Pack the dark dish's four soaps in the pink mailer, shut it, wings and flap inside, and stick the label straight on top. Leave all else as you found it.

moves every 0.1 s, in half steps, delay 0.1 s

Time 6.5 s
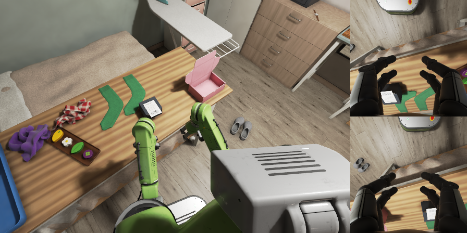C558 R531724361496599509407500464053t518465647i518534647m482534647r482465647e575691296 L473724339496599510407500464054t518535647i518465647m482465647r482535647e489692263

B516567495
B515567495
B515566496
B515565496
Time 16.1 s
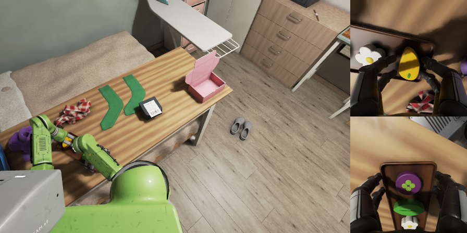C558 R405761333495600502454500411110t518437648i518563648m482563648r482437648e468704283 L353759361503599510404500528052t518534647i518466647m482466647r482534647e377696282

Lt500488500i500512500m500512500r500488500
Lt500497499i500505499m500505499r500495499
Lt500495498i500509497m500511497r500489497
Lt500490496i500516495m500519494r500482494
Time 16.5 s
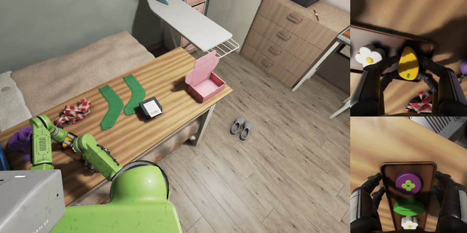C558 R405761333495600502454500411110t518437648i518563648m482563648r482437648e468704283 L353759361503599510404500528037t518527647i518474647m482472647r482528647e377697282

L501492498t500491498i500511497m500515496r500486496
L501468498t500492498r500486496
L502440497
L502418494500498500500i500511497m500515496r500485496
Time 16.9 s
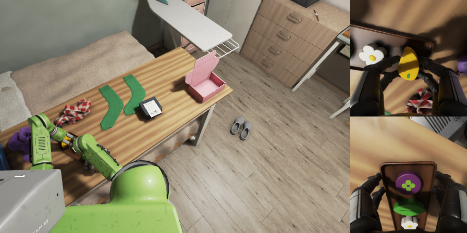C558 R405761333495600502454500411110t518437648i518563648m482563648r482437648e468704283 L353755361503599510404500528035t519526646i518475646m482473647r482527647e377696282

L501408484500494500500t500490497i500513496m500517495r500483495
L499416460498486499500t500489497i500515495m500519494r500481494
R498500499 L496430432498476499500t500488497i500516495m500519494r500480494
R483500507 L494450411498468499500t500488496r500481494
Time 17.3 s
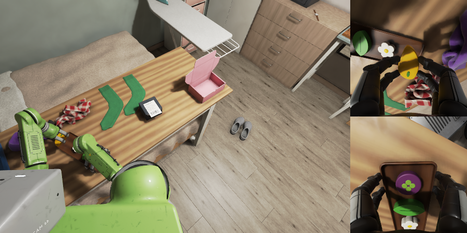C558 R405761333495600502454500411110t518437648i518563648m482563648r482437648e468704283 L352737355502599511402499520035t519526646i518475646m482474646r482526646e378692279

R467500516 L492466399498464499500i500517494r500482494
R458500522 L492472397498462499500
R455500522 L492474397496460499500
R455500522e478496514 L491476401496462499500e523484428
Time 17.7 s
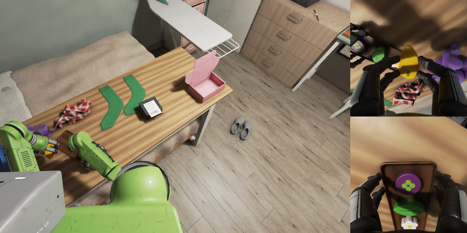C558 R399761336496600502454500411110t519437648i518563648m482563648r482437648e463702287 L351730336499599513400500497035t519526646i518475646m482474646r482526646e382694263

R458500522 L494476408497466498500
R462500520 L496480426498474499500
R467500516 L497488449497480500500
R481500509 L499494473
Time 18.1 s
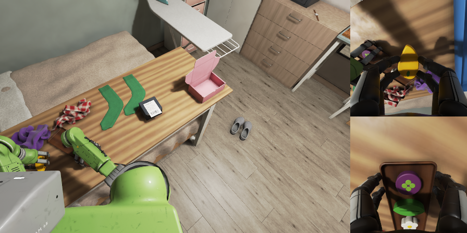C558 R389761341496600502454500411110t519437648i518563648m482563648r482437648e454700293 L349724316496599512404500471035t519526646i518475646m482474646r482526646e387693248

hold
L501498498498500499500
hold
Rt500509501i500485502m500485502r500516502
